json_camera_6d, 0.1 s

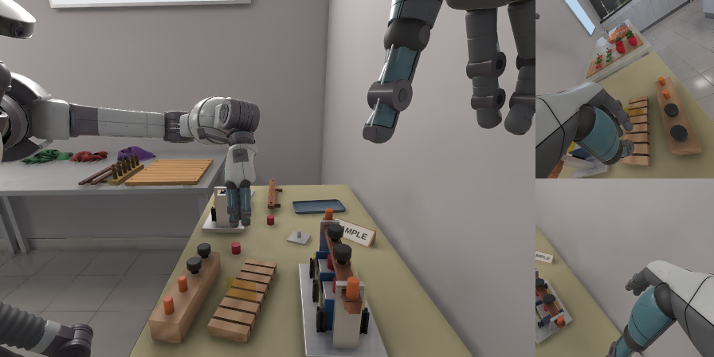R 153 -54 243, 2 95 32, 93 -14 35, 119, tips 21 -14 152, 30 130 154, 6 130 155. L -67 90 678, 3 95 32, -17 -31 94, 14, tips 22 -40 153, 34 -75 154, 9 -75 155. Base. Camera 461, -2 -95 -32
{"right": {"position": [0.153, -0.054, 0.243], "rotation": [-0.372, -0.292, 0.881, 0.928, -0.135, 0.347], "gripper": 0.119, "thumb": [0.021, -0.014, 0.152], "index": [0.030, 0.130, 0.154], "middle": [0.006, 0.130, 0.155]}, "left": {"position": [-0.067, 0.090, 0.678], "rotation": [-0.985, 0.080, -0.153, -0.170, -0.307, 0.936], "gripper": 0.014, "thumb": [0.022, -0.040, 0.153], "index": [0.034, -0.075, 0.154], "middle": [0.009, -0.075, 0.155]}, "base": [0.000, 0.000, 0.000]}

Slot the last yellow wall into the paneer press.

{"right": {"position": [0.153, -0.053, 0.243], "rotation": [-0.372, -0.294, 0.881, 0.928, -0.136, 0.346], "gripper": 0.119, "thumb": [0.021, -0.014, 0.152], "index": [0.030, 0.130, 0.154], "middle": [0.006, 0.130, 0.155]}, "left": {"position": [-0.064, 0.112, 0.634], "rotation": [-1.000, 0.020, 0.012, 0.005, -0.319, 0.948], "gripper": 0.015, "thumb": [0.021, -0.040, 0.153], "index": [0.034, -0.075, 0.154], "middle": [0.009, -0.076, 0.155]}, "base": [0.000, 0.000, 0.000]}
